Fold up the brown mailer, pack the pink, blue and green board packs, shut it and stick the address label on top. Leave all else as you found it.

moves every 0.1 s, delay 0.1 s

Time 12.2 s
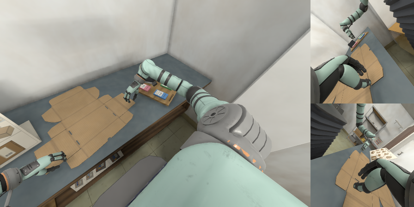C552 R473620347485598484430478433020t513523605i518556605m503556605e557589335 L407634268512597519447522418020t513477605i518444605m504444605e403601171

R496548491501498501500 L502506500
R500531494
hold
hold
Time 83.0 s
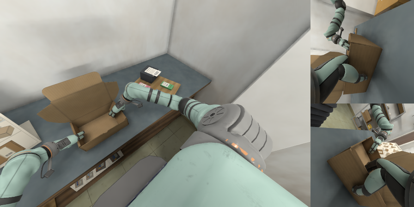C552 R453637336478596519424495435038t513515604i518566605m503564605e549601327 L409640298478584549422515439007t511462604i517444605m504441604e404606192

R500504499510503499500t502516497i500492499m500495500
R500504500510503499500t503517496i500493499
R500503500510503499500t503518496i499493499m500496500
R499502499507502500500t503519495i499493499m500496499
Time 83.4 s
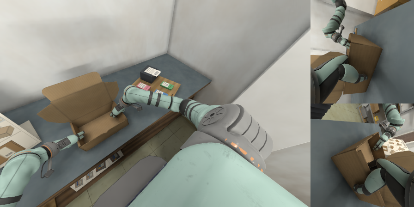C552 R454638336481592535421507439026t512520603i518560604m504559604e550602326 L409640298478584549422515439007t511462604i517444605m504441604e404606192

Rt503518495i499492499m500496499
Rt503519495m500496499
Rt503520494i500492498
Rt503521493
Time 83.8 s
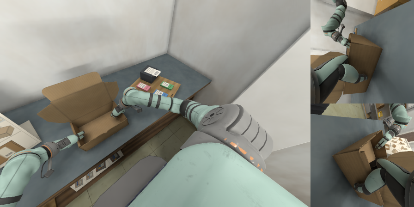C552 R454638337482590541420511440022t512523603i517558605m503556604e550603325 L409640298478584549422515439007t511462604i517444605m504441604e404606192

Rt504522493i500492498m500497499
R500501499499498505500t504523492i500491498m500496499
R503501500497494512500
R504501501496492516500t504524491i499490497m500496498
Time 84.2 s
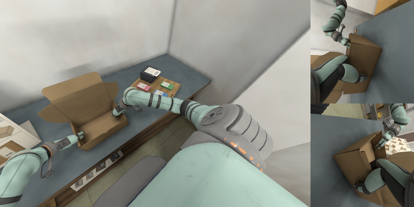C552 R454638337479589540421509439020t512524603i518557604m503555604e551603325 L409640298478584549422515439007t511462604i517444605m504441604e404606192

R504501500496492516500t505527490i499485496m500492498
R502504499496494512500t505526490i499484495m500491497
R500507499497496507500t506525490i500484495m501490497
R499509499499499502500t507525489i500484494
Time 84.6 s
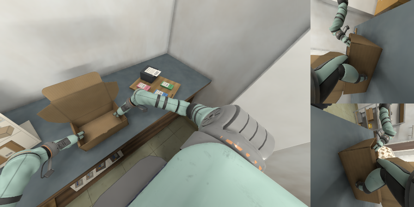C552 R456639337457585532428489431014t511528602i517555605m503554604e559604321 L409640298478584549422515439007t511462604i517444605m504441604e403606191

R498511498502501498500t507526488m501491496
R498512498503502496500t506526488i499485494m500493497
R498511499504503495500t506526487i499487494
R498510499505504494500t507527487i500488494m500495498
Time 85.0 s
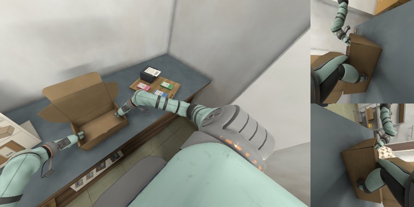C551 R456640338458584534427491432007t509530602i517549603m504550603e558605322 L409640298477584549422515439007t510462604i517444605m504441604e403606192

R498510499505505494500
R498510500506505494500t508526487i500488495
R498510500506505493500
R499510500504503495500
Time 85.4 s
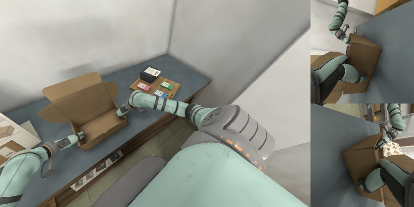C551 R456640339469585543421503438003t509533601i518548602m503549602e557605322 L409640298478584549423515439007t510462604i517444605m504441604e403606192

R499509501502501498500
Rt508526486
hold
hold
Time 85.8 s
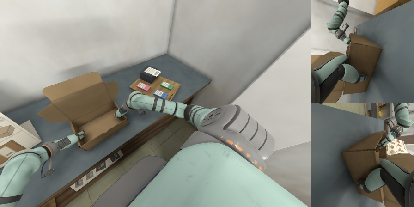C551 R456641339474584548420509441003t509532601i517548602m503549602e555606321 L409640299478584549423515439007t510462604i517444605m504441604e403606193

R500505500499499500500t507521490i500492496m500497499
R500500500497497502500t507518493i500494498m500499500
R501498500495495505500t506515494i500496499
R501496500493493507500t505514495i500497499m500499500e507497501
R501496500492493508500t504512496m500499500
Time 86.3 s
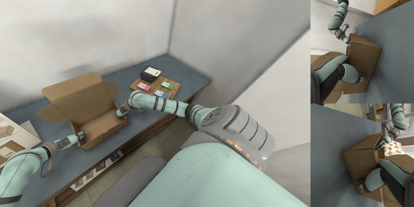C552 R457640338469585543422503438005t510532602i517549603m503550603e558605321 L409640298478584549422515439007t510462604i517444605m504441604e404606192

R501497500493493509500t504515495i500492498m500495499
R501498501494493509500t503515495i500493498
R502499501494494508500t502516494
R502502501495495507500i500495498m501497499
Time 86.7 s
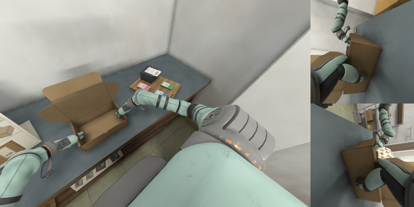C551 R457639338455584531429487431005t512531603i518548603m503549603e560604322 L409640298478584550422515439007t511462604i517444605m504441604e404606192

R501504501496495506500t501517494i500494498m501496499
R501507501497496504500
R501510500499498502500t501517494
R501513501502500500500t503517494
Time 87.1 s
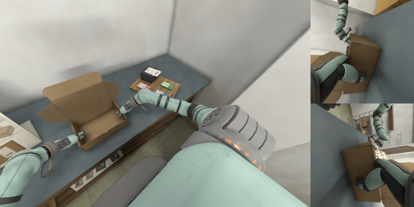C551 R456639338448583522434478428005t511530604i518548603m504548604e560605321 L409640298478584550422515439007t511462604i517444605m504441604e404606192

R500515501503500499500
R500517500504501498500
R499517500505502497500
R499517499505502497500
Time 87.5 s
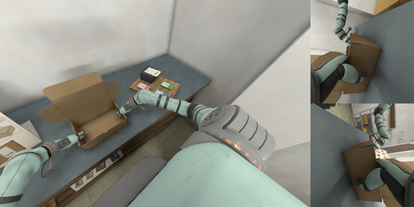C551 R456640339452584526431482430004t510532603i518549604m504549605e560604322 L409640299478584549423515439007t510462604i517444605m504441604e403606193

R499516500506502497500
R499511500
R499505500502498501500
R498504500502498502500
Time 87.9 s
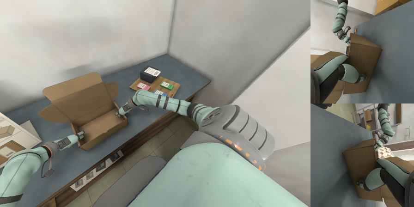C551 R457640339457585530428488432004t509533603i518550604m504550605e559604323 L408640299478584549423515439007t510462604i517444605m504441604e403606193

hold
R499504499502500501500
hold
Rt504513495i499493498 Lt501492497
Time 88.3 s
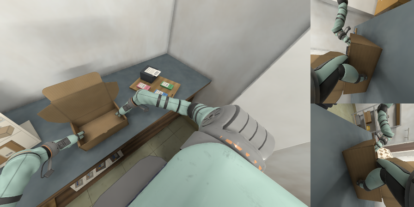C551 R457640338455584529429486431004t510533603i518550604m504550605e560604322 L409640298478584549422515439007t510462604i517444605m504441604e404606192

Rt502506498i500497499m500498499 Lt501496499i500501500
Rt500499500i500501500m500501500 Lt500501500i500499500
Lt500501500m500499500
Rt500499500i500502500m500502500 Lt500501500i500498500m500498500
Rt500498500i500502500m500503500 Lt500502499i500497500m500497500
Rt500497500i500504500m500504500 Lt500504499i500495500m500495500
Rt502487501i500511501m500509500 Lt501517500i500488501m500489501
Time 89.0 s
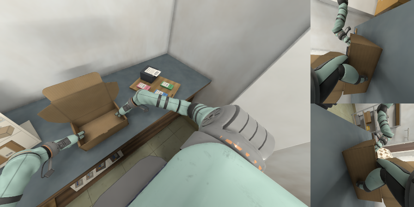C551 R457640338455584529430486430010t509530603i518552604m504553605e560604322 L409640298478584550422516439012t510465604i517441605m504439604e404606192

Rt503481501i500516501m500514500 Lt502525500i500481500m500484501
Rt502478501i500520501m500518500 Lt502526501i500474499m500481501
Rt501479500i500520500m499519500 Lt501524500i501472495m500481500
Rt501480500i500520499m499519500 Lt501520500i501478494m500486500
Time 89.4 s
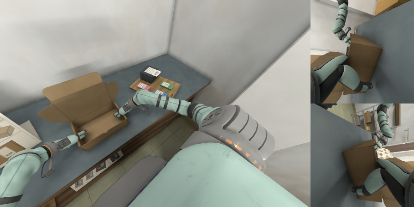C551 R457640338455584529430486430046t512511605i518571606m504569605e560604322 L409640298478584550422516439057t512489605i517418605m504421605e404606192

Ri500512500 Li501484493
Ri499505500m500507500 Li500493496
Lt500503500i500499499
L500503500i500505502m500501500
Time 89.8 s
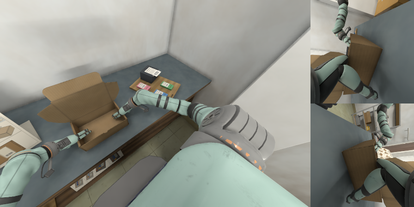C551 R457640338455584529430486430078t513494604i518586605m503584605e560604322 L409640298478584550422516439081t513505604i518399598m504410605e404606192

Ri500499500 Li500508504m500502500
R499502500 L500502500i499511505m500503500
R499501500 L500500499i499512505m500504500
R500499500 L500499499i499511504
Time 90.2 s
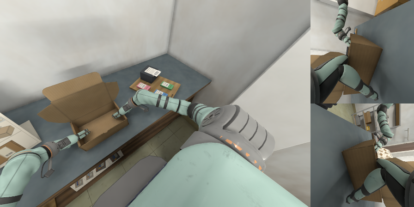C551 R457640338455584529430486430078t513494604i518584606m503584605e560604322 L409640298478584550422516439081t512506605i518409603m504413605e404606192

R500497500 L500497500i500510503
R503489496502501499500 L503488496499501501500i500507502
R508478491501502498500 L508478491497502502500i500497500
R511469488500503496500 L511470488494501502500i500492498
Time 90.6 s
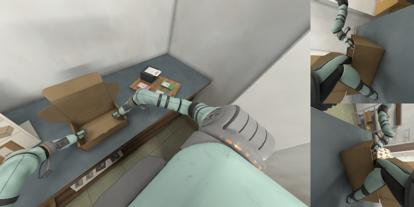C552 R458637337456585530429488431078t513494604i518584605m503584605e562603322 L410636297477584549421514440076t512506605i517420606m504415605e403605191

R513465487500503492500 L512465487491500502500i500493498
R517465490498505489500 L509465483488497500500i500498499
R522467494495507487500 L502467478487494497500i500501501
R531471499492509489500 L495471470488491494500i500503501
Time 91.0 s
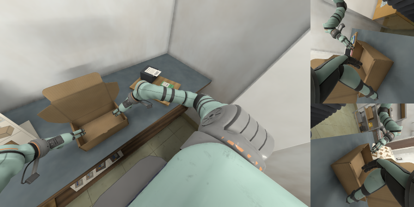C552 R465622332469590531423496436078t513494604i518584605m503584605e566594328 L414622290475590536423504436079t513506605i517413605m504415605e395596191

R540476504490511492500e531471505 L488476461490489492500e486475472
R546479507489511494500e539471498 L485478455492489491500e491475462
R548479507489511495500 L484480454493489490500
R548480508489512496500 L483481455494488490500
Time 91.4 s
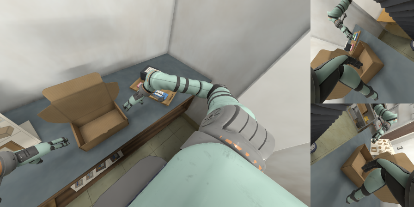C552 R483612334484596521414497450078t513494604i518584605m503584605e578581331 L409612272482596520434503425078t513506605i517415606m504415605e389585179

R547481509489512496500 L482481456494488490500
R533487506493508496500 L488486468495492493500
R513494502497503498500 L495494487497497497500
L498499498
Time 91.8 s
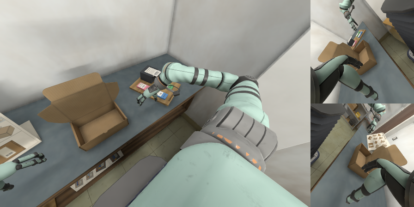C551 R499606337491599512407496462078t513494604i518584605m503584605e594565327 L403606257491599512446505416078t513506605i517416606m504415605e389571163

hold
R501499500
hold
L501498497
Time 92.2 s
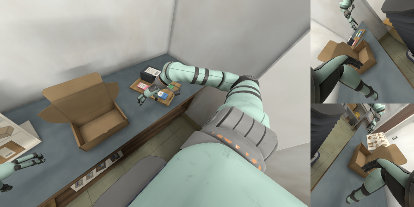C552 R499606337491599511407496463078t513494604i518584605m503584605e595564326 L403606257491599511446504416078t513506605i517416606m504415605e389571162

L501499496
hold
hold
R498500510499511500500 L500499499
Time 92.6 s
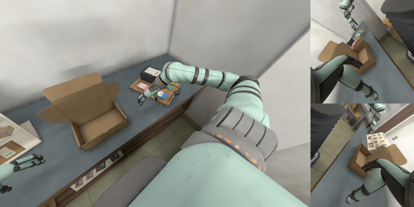C552 R499606337491599511407496463078t513494604i518584605m503584605e594564327 L403606256491599511446504416078t513506605i517416606m504415605e389570161

R497501520499523501500e500503499
R496501523499527501500
R496501523499527501500
R496501524499526501500
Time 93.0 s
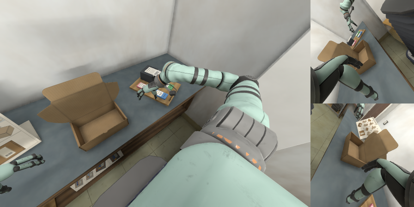C552 R498607345494599511400495494078t513494604i518584605m503584605e594565326 L403606256491599511446504416078t513506605i517416606m504415605e389570161

R496501524499526502500
R496501523499527502500
R496500524499527501500
R496501524499527501500e486516506
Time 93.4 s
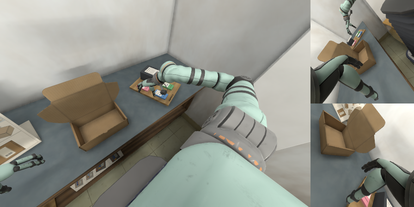C552 R496608356497599510406493533078t513494604i518584605m503584605e592567328 L403606256491599511446504416078t513506605i517416606m504415605e389570161

R496501524499527501500
R496501524499527501500
R495500524499527501500
R496501523499527501500
